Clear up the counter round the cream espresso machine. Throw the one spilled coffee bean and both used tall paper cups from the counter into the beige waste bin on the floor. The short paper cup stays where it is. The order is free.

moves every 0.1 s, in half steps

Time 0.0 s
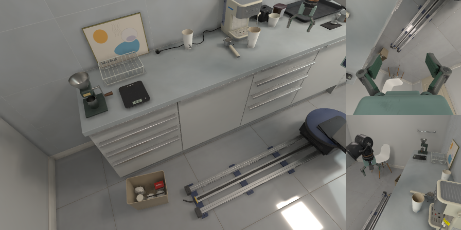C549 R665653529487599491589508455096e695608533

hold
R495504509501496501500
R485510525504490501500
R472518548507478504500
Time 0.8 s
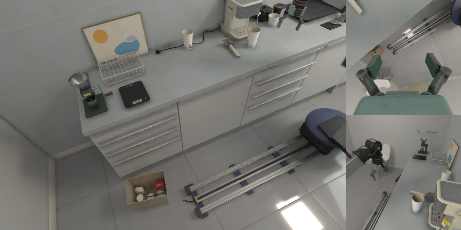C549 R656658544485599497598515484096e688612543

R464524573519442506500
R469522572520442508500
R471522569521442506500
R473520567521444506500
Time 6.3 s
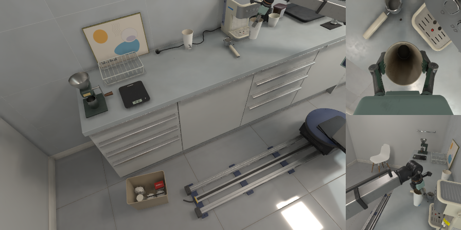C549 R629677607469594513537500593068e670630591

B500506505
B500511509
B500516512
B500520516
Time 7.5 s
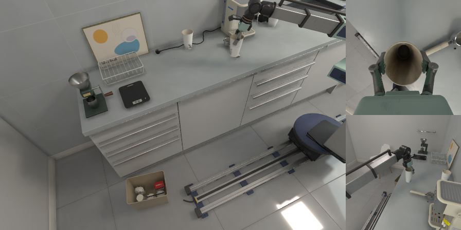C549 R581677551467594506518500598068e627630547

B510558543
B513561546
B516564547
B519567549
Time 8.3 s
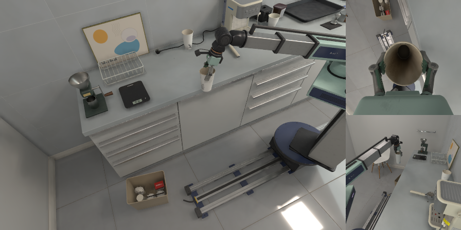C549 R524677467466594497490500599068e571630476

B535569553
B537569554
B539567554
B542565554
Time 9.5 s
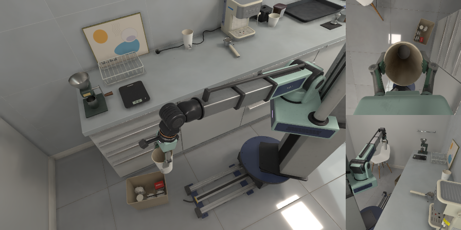C549 R468677342471594483448500586068e507630368

B541533539
B539529536
B537526533
B534522531
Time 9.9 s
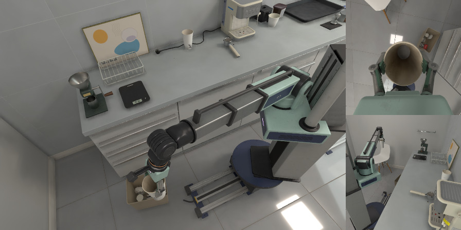C549 R463677318473594480441500581068e497630343

B530519528
B526516524
B523513520
B519510517
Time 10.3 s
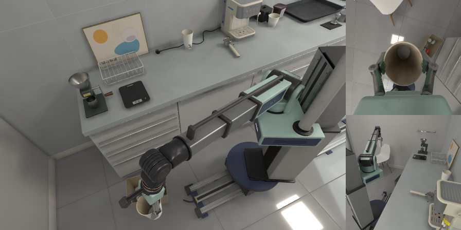C549 R459677298474594478435500576068e493630328

B515508514
B511506510
B507504506
hold
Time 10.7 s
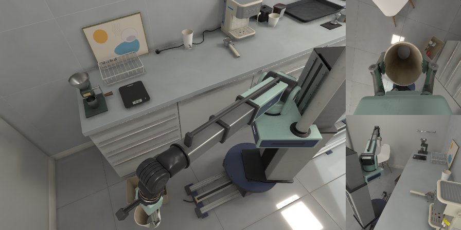C549 R458677292475594477433500574068e491630321

hold
hold
R493514510500502500500
R485532522500504500500
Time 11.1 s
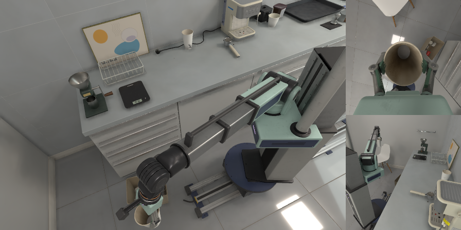C549 R458678293475594477433500574068e491630322

R475558542500506500500
R465578558500508500500
R457598572500512500500
R452612584500514500500
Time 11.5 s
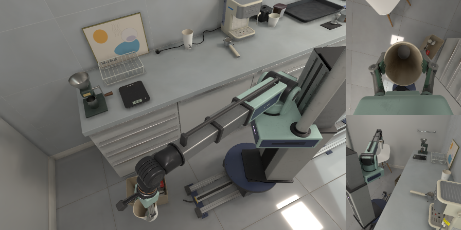C549 R452691302474594479437500578068e487640329

R451620591500514500500
R452622595500514500500
R455624595500514500500
R457624596500516500500
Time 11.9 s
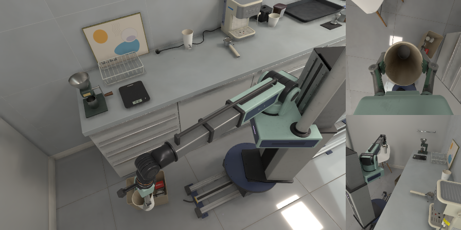C549 R444712318472594481443500582068e481658341

R457624596503516500500
R460624596503514500500
R463624599501514501500
R465624599500514500500
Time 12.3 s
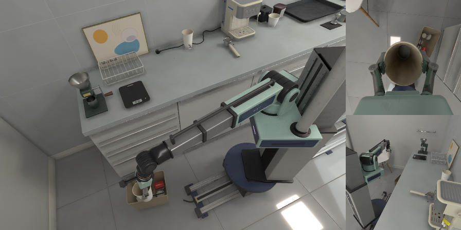C549 R437733334471594484451500587068e476676354

R468624599500514500500
R470624600501516499500
R472624600501516499500
R474624601500516500500
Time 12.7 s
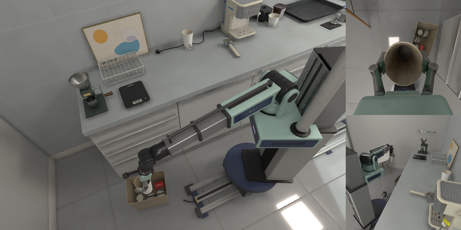C549 R432754351470594486459500591068e472694367

R477626598500514500500
R479628598501514501500
R482632593501514501500
R485634590500512500500
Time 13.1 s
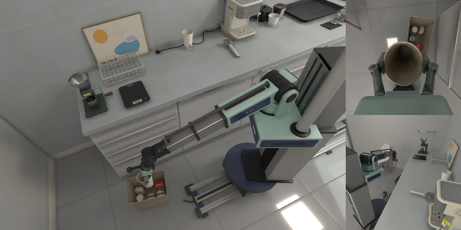C549 R428776367468594489466500594068e469713380

R487638584500512500500
R490640578501512499500
R491644571501512499500
R493648567501510499500
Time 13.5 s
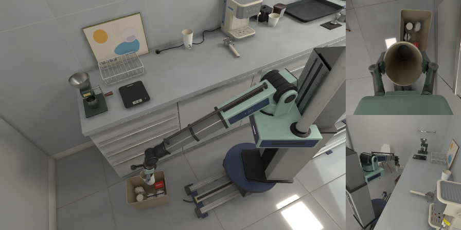C549 R427796379468594491472500596068e467733390

R495650561500508500500
R496652554501508501500
R497654547
R499656540500506500500
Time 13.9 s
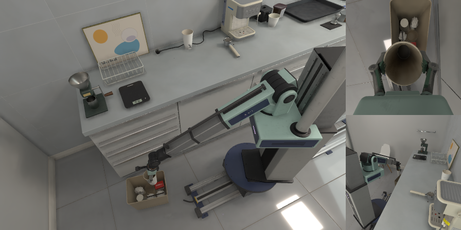C549 R425825389468594492476500597068e465756398

R498658534
R500658527500504500500
R501650520
R501638514501502499500
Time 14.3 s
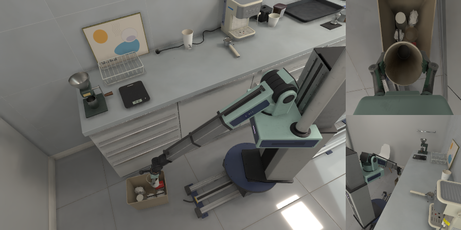C549 R425851393468594493478500598068e464780401

R500616511501502499500
R500598506
R500586503
R501580501
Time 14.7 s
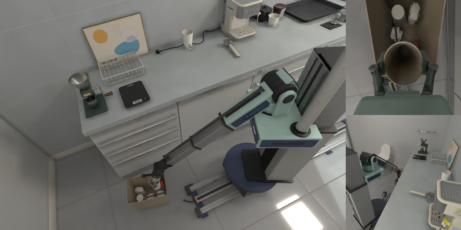C549 R425868394468595494479500598068e463797402

R500572500
R501560501
R500536500
hold
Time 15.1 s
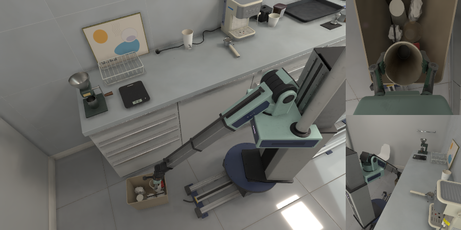C549 R425877394468595494479499598068e462807402

hold
hold
R500502500500500500527
hold
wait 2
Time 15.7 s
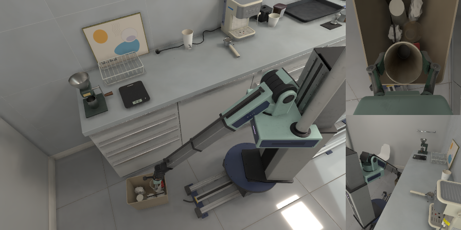C549 R425878394468595494479499598083e462808402

hold
hold
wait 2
R500480500
R500456500
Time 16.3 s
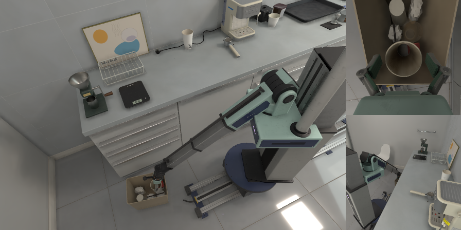C549 R425878394468595494479499598096e462807402

R500420500
R500394500
R500366503
R504350504
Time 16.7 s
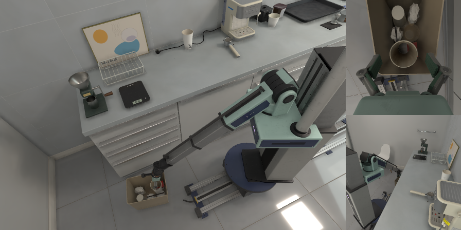C549 R425862394468595494479499598096e463793402

R504338507500502500500
R507338510
R509338514
R513338518500502500500
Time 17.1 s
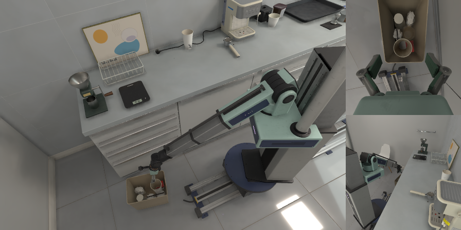C549 R426835396468595494480499598096e465768404

R516338521500504500500
R518338522
R519340526500504500500
R522340529500504500500
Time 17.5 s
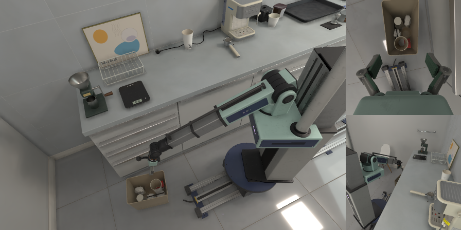C549 R429807400468595495482500598096e470743407

R527342533500504500500
R530344536500504500500
R533346538500506500500
R535346541501506499500
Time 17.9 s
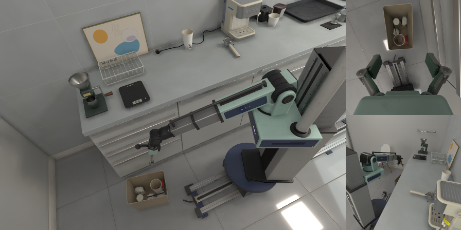C549 R433784405468595495484500599096e476719412

R538346541501506499500
R540348545501506499500
R544350547499508499500
R546350548499508499500
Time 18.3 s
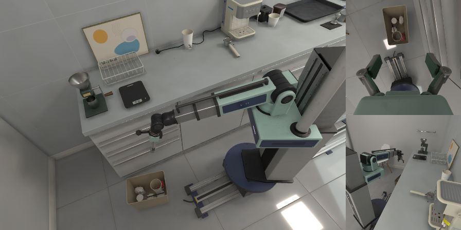C549 R441755413469595497488499599096e483697418

R547350546499508499500
R547352549501508499500
R546352551501508499500
R544354555501510499500
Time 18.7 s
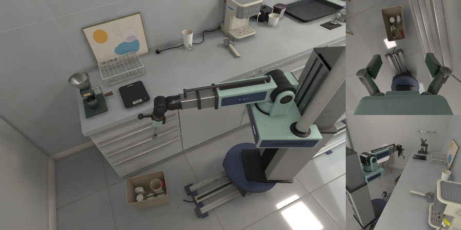C549 R449730421469595498492500600096e491675424

R542356564500512500500
R538358571500514500500
R534362581501516499500
R530368591501516499500
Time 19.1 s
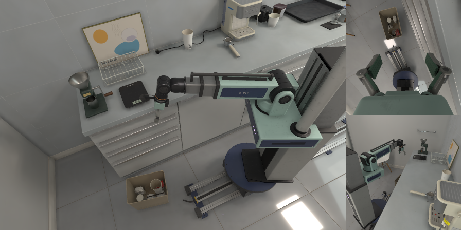C549 R456706432469595500500500600096e498655432

R528376602501518499500
R523384614500522500500
R520396625500524500500
R516410635500526500500
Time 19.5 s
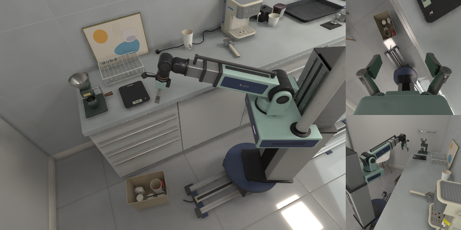C549 R460686450470595503511500599096e501639445

R514426647500528500500
R513440654501530499500
R513456659503530500500
R516470662503530500500
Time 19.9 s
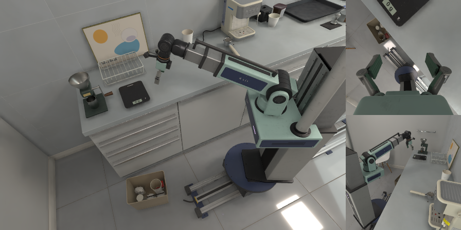C549 R462675475471595508527500596095e501629464

R519484665501530501500
R523492666501530501500
R527498665501528501500
R534498663501528501500
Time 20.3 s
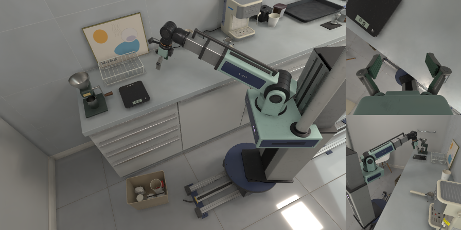C549 R466672502472595513543500590095e503627485

R541500661503528500500
R548500660503528500500
R554500657503528500500
R562500653501528501500
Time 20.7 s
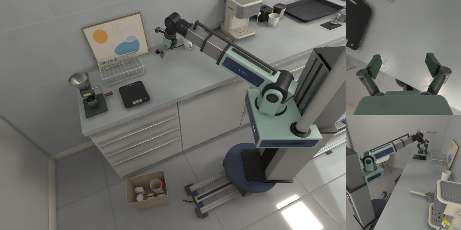C549 R473672529474595518557500582096e507627506

R568500650501528501500
R575500649501528501500
R580498646503528500500
R586498643503526500500
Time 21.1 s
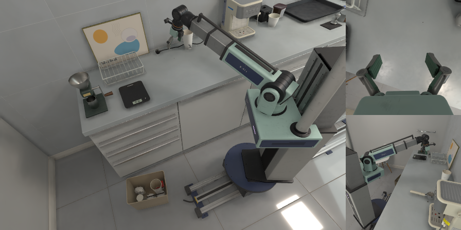C549 R483672551476595522568500573096e515627525

R591498637503526500500
R597500634503526500500
R600500631503526500500
R600500631503526500500
